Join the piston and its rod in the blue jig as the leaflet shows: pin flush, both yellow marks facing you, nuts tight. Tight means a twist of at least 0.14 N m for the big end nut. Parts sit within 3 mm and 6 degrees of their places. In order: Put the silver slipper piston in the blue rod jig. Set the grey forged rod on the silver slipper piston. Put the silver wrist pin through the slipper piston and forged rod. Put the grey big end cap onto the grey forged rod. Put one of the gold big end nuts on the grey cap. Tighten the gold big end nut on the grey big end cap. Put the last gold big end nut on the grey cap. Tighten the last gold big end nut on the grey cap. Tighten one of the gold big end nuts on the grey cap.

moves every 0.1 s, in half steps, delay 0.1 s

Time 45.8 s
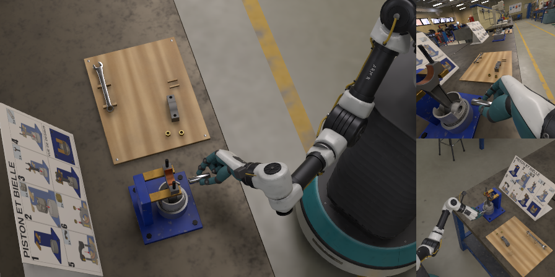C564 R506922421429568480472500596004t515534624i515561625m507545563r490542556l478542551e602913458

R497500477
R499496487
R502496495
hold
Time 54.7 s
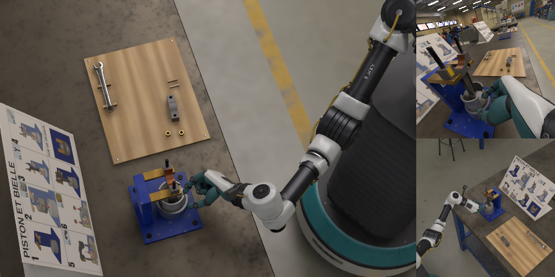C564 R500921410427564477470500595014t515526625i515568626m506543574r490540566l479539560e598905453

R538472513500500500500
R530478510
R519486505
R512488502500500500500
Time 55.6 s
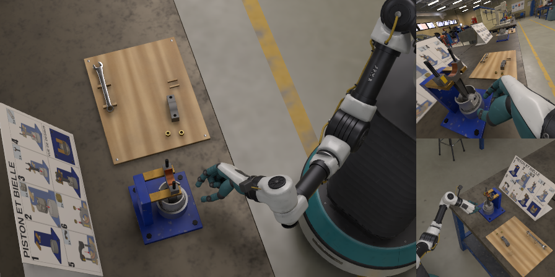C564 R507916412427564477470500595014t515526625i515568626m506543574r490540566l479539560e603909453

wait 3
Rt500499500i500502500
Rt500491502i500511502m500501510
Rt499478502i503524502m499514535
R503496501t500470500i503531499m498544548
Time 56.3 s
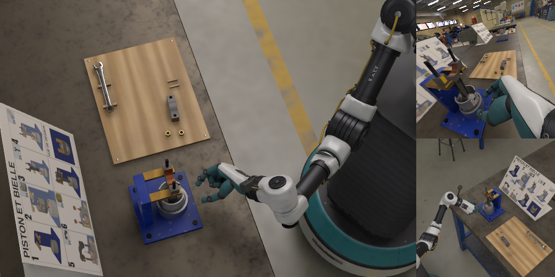C564 R507916412427564477470500595039t515512627i517585628m505547597r490540566l479539560e603909453

Rt500471497i506525497m499558539
Ri506515496m501544517
Rm502524501
Rt500496499m502511499
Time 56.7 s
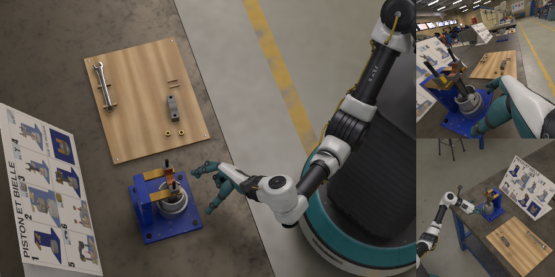C564 R507916412427564477470500595096t515489623i523602626m506601625r490540566l479539560e603909453

hold
hold
R497496525t500505501i501498500m500494500
R492494551500502500500i501498500m500495500
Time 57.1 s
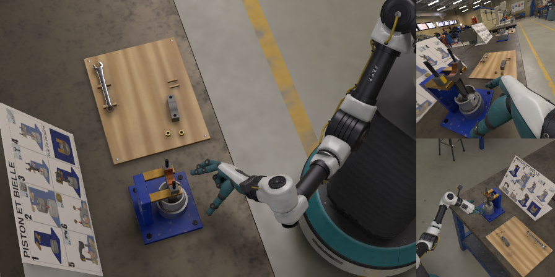C564 R506916414427564477470500595096t515489623i523600626m506605625r490540566l479539560e603910454

R487494579t500507501m500495500
R483492596501504497500m500496500
R480492605501504497500m500497500
R480492605501504497500i500504498
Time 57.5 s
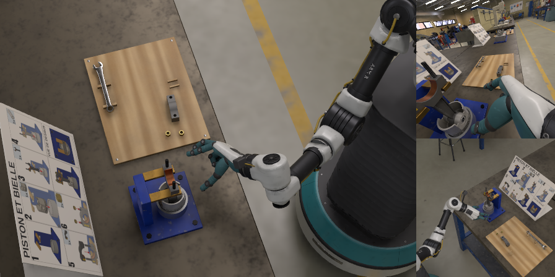C564 R502915436428565478472501596086t515496624i524595627m506598625r490540566l479539560e601917465

R482494604502504499500t500504500i500507498m500498500
R482492604502506499500t500508501i500504499m500496500r500501499l500501498
R482492604501506497500t500499500i500503498m500500501r500500501l500501500
R480492605501504497500t500497500i500502499m500501500r500500501
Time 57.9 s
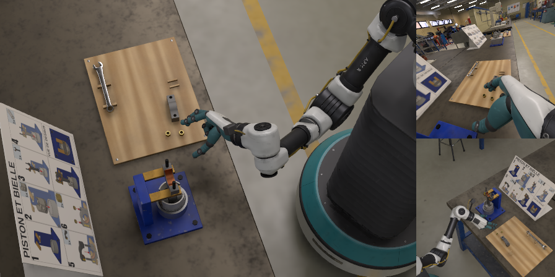C564 R498915458428567481475501597083t515499625i523597627m506597626r490540566l479540559e595923481

R480492605501504497500m500502500r500500501l500500501
R482494604
R480506601502504499500
R478518591502506499500i501506498
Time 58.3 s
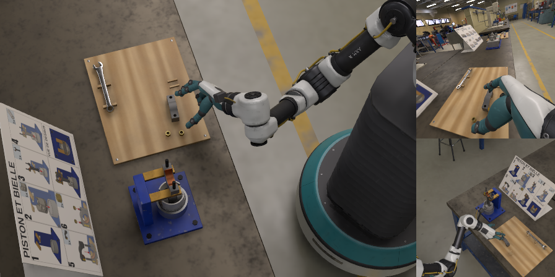C564 R494915477428567483477500597085t515496624i523595627m506598625r490540566l478540560e588924504

R481532559t500506501m500497500r500500499l501500499
R486538523t500512501i500503499m500494500r500500497l501500497
R493532503t500515501i500499500m500493500
R497518497t500495499i500502498m500503500r500500501l500499501
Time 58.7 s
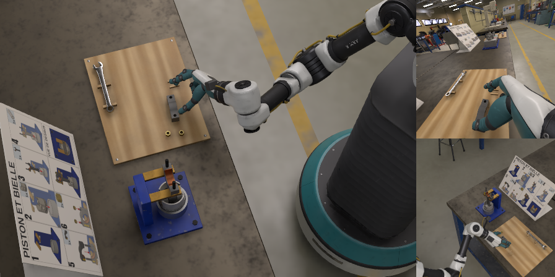C564 R490923485428568484478500598072t515506625i523594628m506592625r490540564l479540557e588923513

R500508500i500503499l500500502
Ri501506498l500500502
Ri501504498
R504496499i501506498
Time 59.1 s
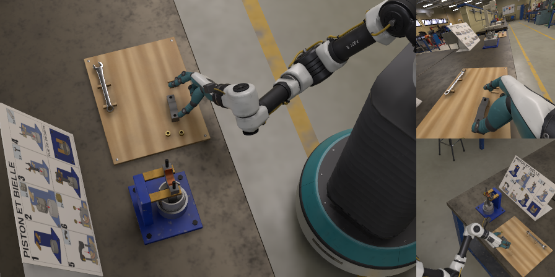C564 R490924485428568484479500598084t515496624i524593628m506598625r490540566l479539559e588923513

Ri500504498
Ri500505498
Ri500504498
Ri501505498
Ri500504498
Ri500505498
R500500500i500504498
R497514499i501505498
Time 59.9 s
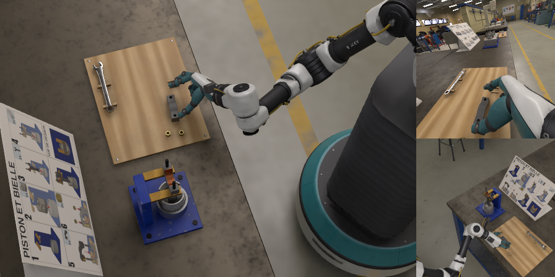C564 R490925485428568484479500598085t515496624i523594628m506598625r490540566l479539559e588924512

R492528497i501504498
R492536497499500498500i501505498
R492532497i500504498
R496524500i500505498
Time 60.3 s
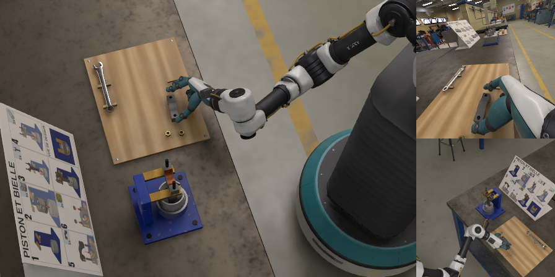C564 R487933484429569484478500598085t515496624i523594628m506598625r490540566l479539559e589924511

R498516501i500504498
R500508500i500505498
R502502499i500504498
R502498499i501505498
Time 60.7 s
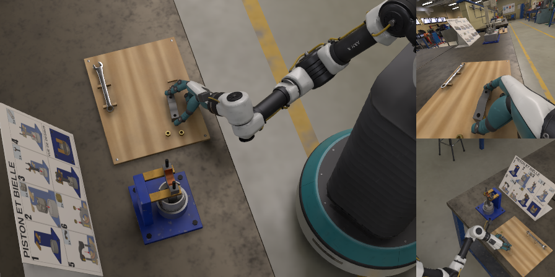C564 R487935484429568484478500598085t515496624i523594627m506598625r490540566l479539559e590925511

Ri501503498
Rt500505500i501505498m500495500
Ri500505498
Rt500505500i500505498m500495500
Rt500505500i500505498m500495500
